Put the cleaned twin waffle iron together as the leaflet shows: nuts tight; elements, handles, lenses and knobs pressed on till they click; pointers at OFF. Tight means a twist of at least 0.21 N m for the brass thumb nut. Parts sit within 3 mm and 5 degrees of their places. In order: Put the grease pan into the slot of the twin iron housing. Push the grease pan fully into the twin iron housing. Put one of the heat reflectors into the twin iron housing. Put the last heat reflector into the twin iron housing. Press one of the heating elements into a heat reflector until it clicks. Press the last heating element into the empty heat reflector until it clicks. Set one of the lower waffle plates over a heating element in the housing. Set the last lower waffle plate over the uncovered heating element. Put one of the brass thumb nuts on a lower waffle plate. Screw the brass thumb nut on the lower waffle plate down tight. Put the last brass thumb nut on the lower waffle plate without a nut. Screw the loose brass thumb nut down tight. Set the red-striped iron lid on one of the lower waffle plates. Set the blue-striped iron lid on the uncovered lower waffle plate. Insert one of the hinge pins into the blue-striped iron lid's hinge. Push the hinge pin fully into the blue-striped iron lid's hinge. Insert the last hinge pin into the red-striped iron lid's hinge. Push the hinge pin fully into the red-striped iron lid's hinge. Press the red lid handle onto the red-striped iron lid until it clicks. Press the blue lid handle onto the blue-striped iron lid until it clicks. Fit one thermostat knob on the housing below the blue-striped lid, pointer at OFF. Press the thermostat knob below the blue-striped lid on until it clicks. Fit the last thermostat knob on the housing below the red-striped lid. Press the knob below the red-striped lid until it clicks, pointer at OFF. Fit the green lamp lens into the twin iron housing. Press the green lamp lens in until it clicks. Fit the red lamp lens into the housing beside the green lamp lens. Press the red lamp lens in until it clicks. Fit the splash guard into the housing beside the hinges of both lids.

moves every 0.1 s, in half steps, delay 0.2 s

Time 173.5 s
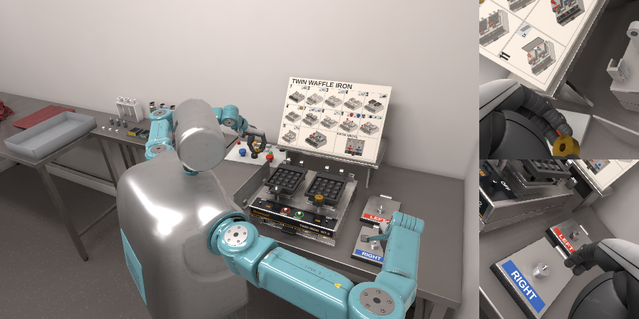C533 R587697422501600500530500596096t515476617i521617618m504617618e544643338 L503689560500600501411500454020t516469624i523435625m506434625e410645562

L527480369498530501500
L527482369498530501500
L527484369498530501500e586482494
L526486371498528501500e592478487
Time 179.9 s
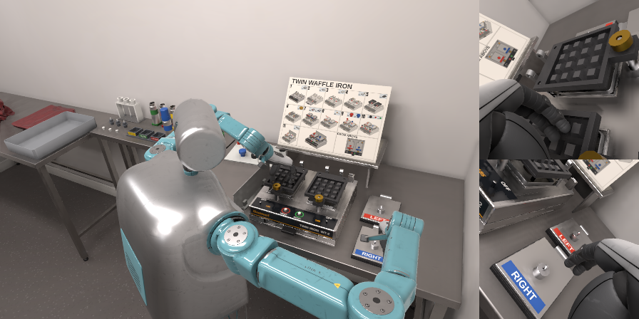C533 R587697422501600500530500596096t515476617i521617618m504617618e544643338 L524688504500600500406500465043t508485625i524427626m506427625e456641554

L498500462502480499500t508495500
L479502468500480500500t509501501
L462502481500482500500t508506502
L457502500500482500500t504510502
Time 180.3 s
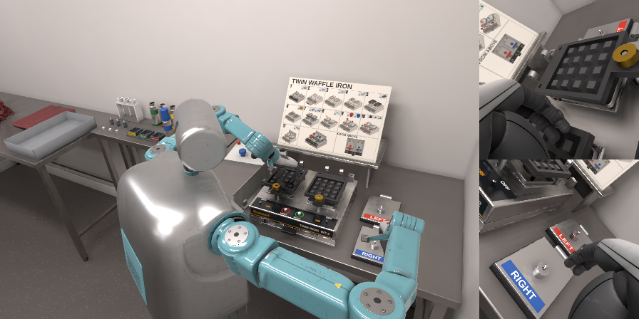C533 R587697422500600500530500596096t515476617i521617618m504617618e544643338 L525688498500600500412500452028t514470623i524427626m506427625e464641549

L459502521500480500500t499511502
L471504535500480500500t496510501e476494516
L488502546501480502500t491506500
L509500544501480502500t490500499
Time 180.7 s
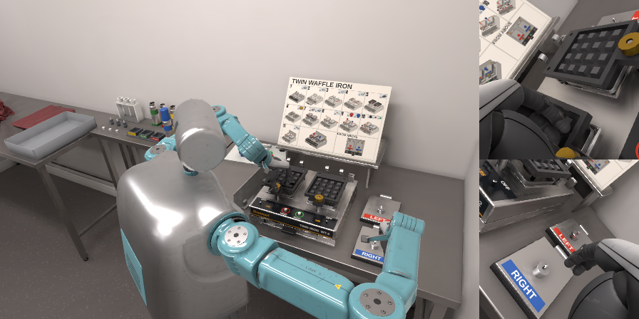C533 R587697421500600500530500596096t515476617i521617618m504617618e544643338 L518688500500600500420500440042t524484625i524427626m506427625e462640550

L527500535500480500500t491494499
L534500515502482499500t496490499
L535500495502482499500t501489500
L525500475499480498500t505490500e541486469
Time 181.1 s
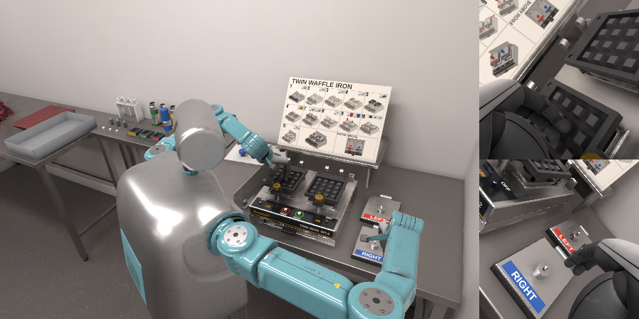C533 R587697422501600500530500596096t515476617i521617618m504617618e544643338 L521688507499600500429500430045t508487624i524427626m506427625e462640550

L511500463499480498500t509494501e543472461
L489502461500480500500t510501501e532464468
L470502469500480500500t508506502e522468474
L458504487500482500500t504510502e506468487
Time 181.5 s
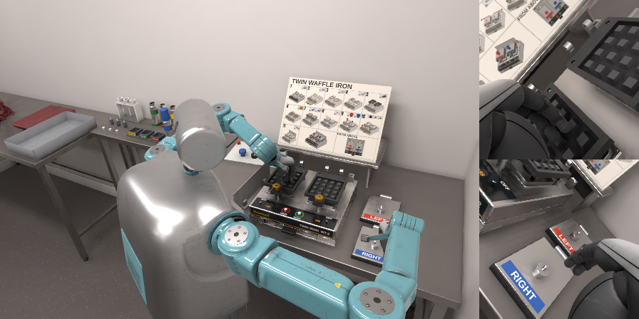C533 R587697422501600500530500596096t515476617i521617618m504617618e544643338 L524688502500600500439500420028t515470623i524427626m506427625e470635543

L455502507501482502500t499511501e491464499
L463502526501480502500t495510501e481466507
L472502539501480502500t491506500e475466512
L492502544501482502500t490498500e480468508
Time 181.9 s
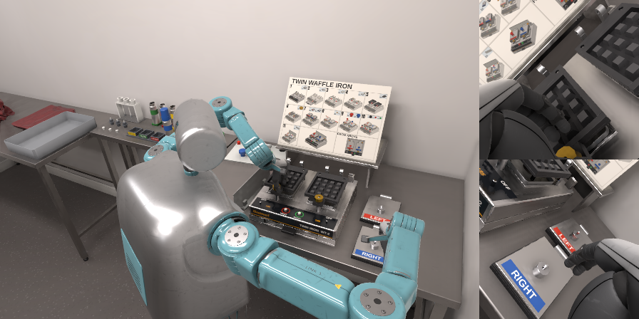C533 R587697421500600500530500596096t515476617i521617618m504617618e544643338 L516688501500600500451500413043t524485625i524427626m506427625e469628542

L514500540500482500500t492492499e490474497
L529500523502480499500t497490499e510488487
L535498506502480499500t502489499e523496478
L531500486500480500500t506491500e532488466
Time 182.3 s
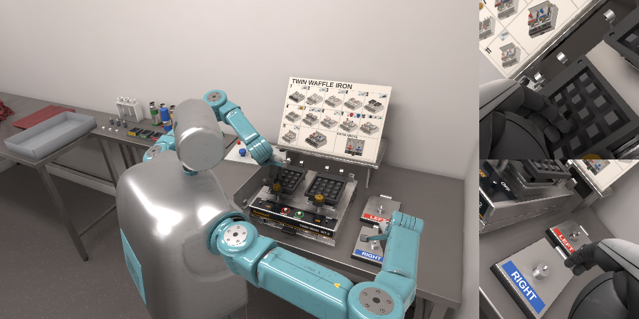C533 R586697422501600500530500596096t515476617i521617618m504617618e544642338 L517688509500600500463500407043t507485624i524427626m506427625e467623542

L524500469499480498500t509496501e536480456
L503502460499480498500t509502501e529480460
L484502461500482500500t507507502e524492469
L484502476t503510502
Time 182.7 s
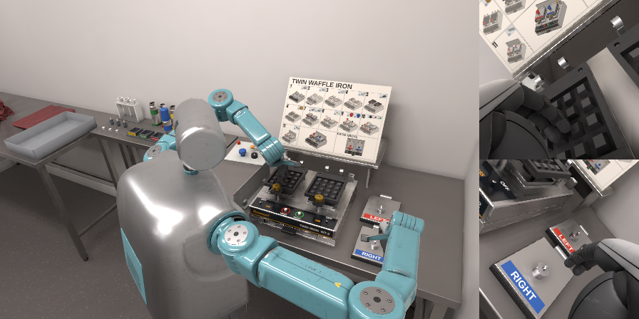C533 R587697422501600500530500596096t515476617i521617618m504617618e544642338 L522688504501600500477500403028t515470623i524427626m506427625e473620535

L492502490500496500500t499511502
Lt498508501
L498500501t497506500
L498500501t496503500
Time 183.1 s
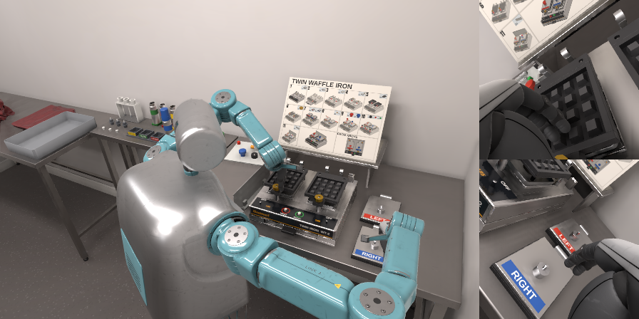C533 R587697422501600500530500596096t515476617i521617618m504617618e544643338 L520688501500600500482500402039t519481625i524427626m506427625e475620533

L487500499t497499499
L473500498t498497500
L468500506t498496499e485482506
L470500521t497495499e474468510
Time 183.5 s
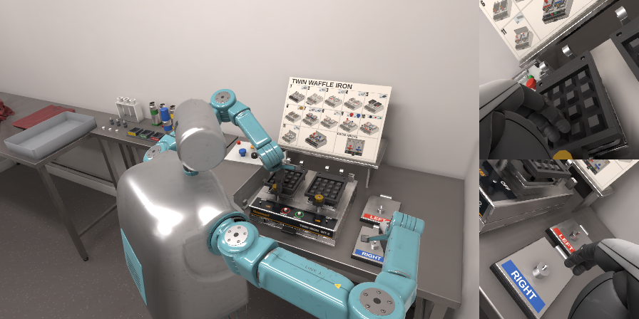C533 R587697422500600500530500596096t515476617i521617618m504617618e544643338 L517689500500600500482500402042t518484625i524427626m506427625e474620533

L481500533t496493499
L494500539t497491499
L497498529t499491499
L492498512t502493500
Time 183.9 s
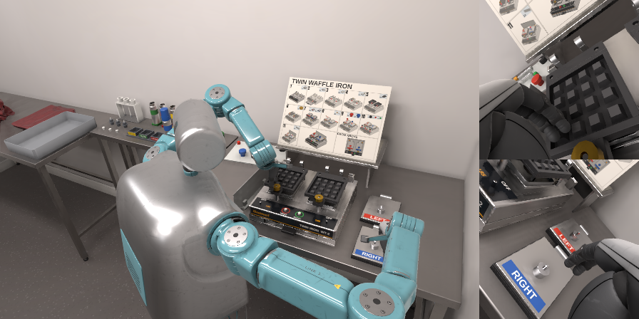C533 R587697422501600500530500596096t515476617i521617618m504617618e544643338 L513689506500600500482500402040t512482624i524427626m506427625e469616537

L491498482t502500500
L499498460t502502501
L518500452t501503500
L531500458t501499500i500504499m500502500
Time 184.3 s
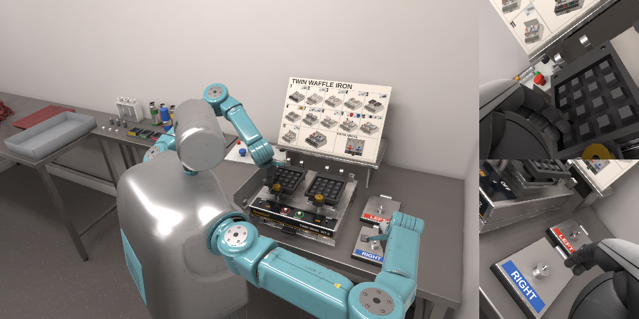C533 R587697422501600500530500596096t515476617i521617618m504617618e544643338 L511688503500600500482500402035t514477624i524427626m506427625e470616536

L525500475t501496500i500509500m500508500
Lt501500500i500512500m500511500
L500502500500500500500t501500500i500502500m500502500
Lt501484497i499505498m500505498
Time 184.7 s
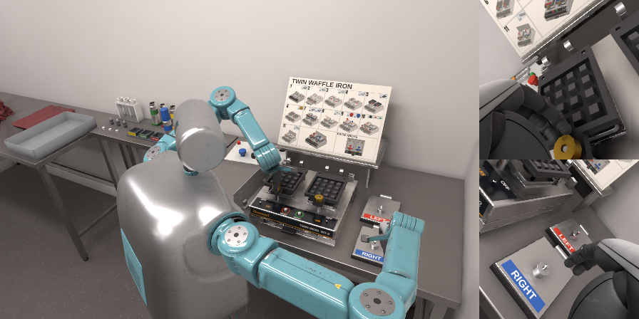C533 R587697422501600500530500596096t515476617i521617618m504617618e544643338 L516688498500600500482500402027t515476624i524434626m506433625e475617530

Lt503464487i498513494m500512493
Lt506450474i497524490m499522489
L501498502500502500500t508450470i496526488m499523488
L501498502500516500500t509450470i495528488m499524488
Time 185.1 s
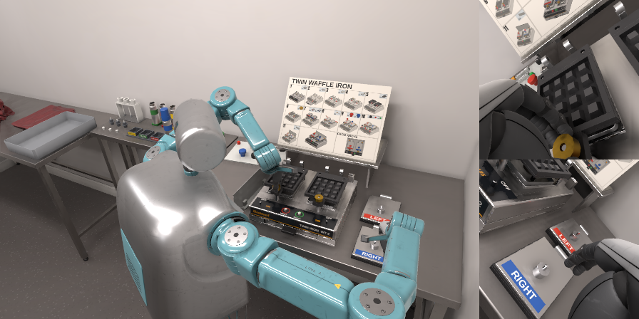C533 R587697422501600500530500596096t515476617i521617618m504617618e544643338 L516689497500600500482500402019t514470623i524436625m506436624e475617530

L503498503500532500500t510451469m500523488
L502498506502538499500t510453470i489521490e478488520
L502498506499540498500t509456474m502521489
L504498505499540498500t507460478i491520491m501518491
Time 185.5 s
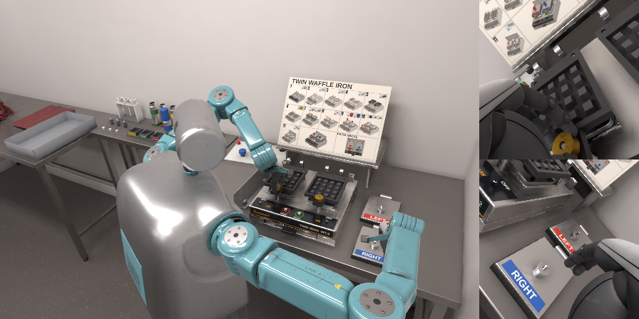C533 R587697422501600500530500596096t515476617i521617618m504617618e544643338 L515688497499600500464500407014t515468623i530440624m504438624e473616533

L506498504500540500500t507464482i489516493m499516493
L507498502500540500500t507469486i489514494m498513494
L505498502500540500500t507472488i491514494m500512495
L503500503499540498500t506473489i493514495
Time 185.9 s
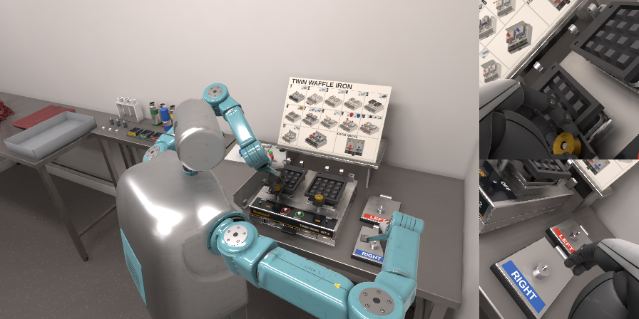C533 R587697422501600500530500596096t515476617i521617618m504617618e544642338 L515688497499600500438500422016t515469623i528439625m505437624e467616538

L503500503499540498500i495515494e467502526
L503500503500540500500t504469487i496517493m501513494
L503500501500540500500t503465484i496519492m501515493
L503500501500540500500t503462481i496521491m501516492
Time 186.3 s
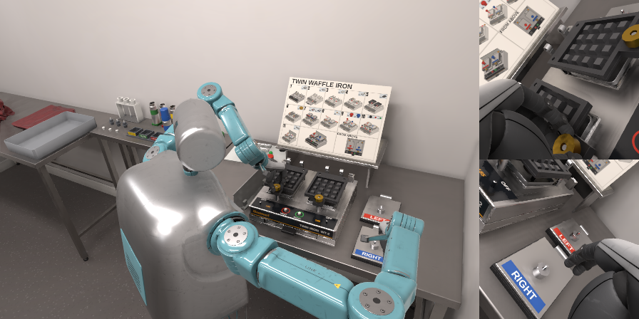C533 R587697422501600500530500596096t515476617i521617618m504617618e544643338 L515688498500600500418500443017t519470624i524437625m505438624e461616544

L503500501500540500500t503461480i496522491
L503500501500540500500t502460479e466506522
L502500499499540498500
L504498499499540498500t502461480
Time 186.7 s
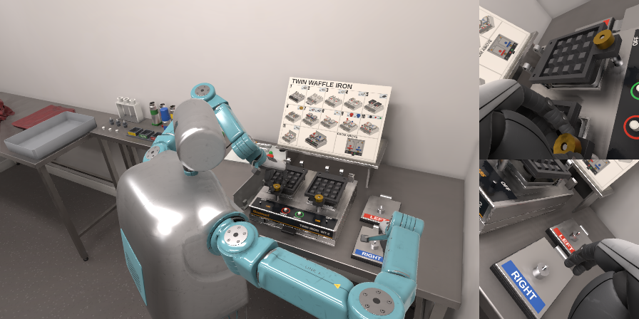C533 R587697422501600500530500596096t515476617i521617618m504617618e544643338 L515688498499600500405500469016t519469624i526438625m505438624e454618549

L504498499500540500500t502462481
L504500499500540500500
L504500499500540500500t502463482i494520491m500515493e472504516
L502498499499542498500t501464483i494520492
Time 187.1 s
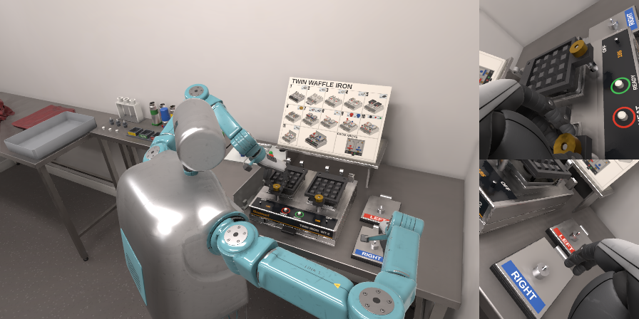C533 R587697422501600500530500596096t515476617i521617618m504617618e544643338 L515688498500600500400500497016t518470624i526438625m506438624e447621553

L502498499499542498500i494520492m500514494
L502500499500540500500i495520492
L502500499500540500500t500465483
L502500499500540500500e493502503
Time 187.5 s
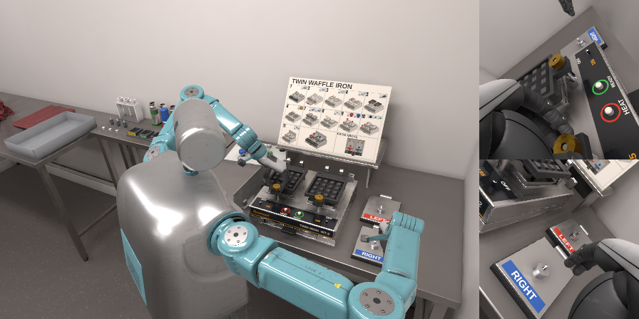C533 R587697422501600500530500596096t515476617i521617618m504617618e544643338 L515688498500600500404500527017t520469624i523437625m505438624e443622555

L501500497500540500500
L501500497500540500500t497464482i498522491
L501498497500540500500
L499498498500530500500t495463482m501513494
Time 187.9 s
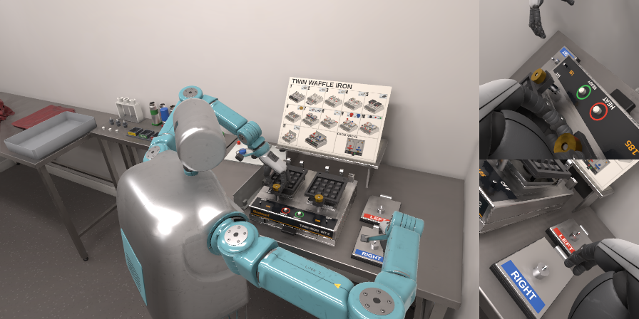C533 R587697422501600500530500596096t515476617i521617618m504617618e544643338 L516688498500600500415500553016t522469624i523436625m504440624e442623556

L500498496499520498500
L499500496500516500500t494465483i494521491m501512494
L500500500500496500500
hold
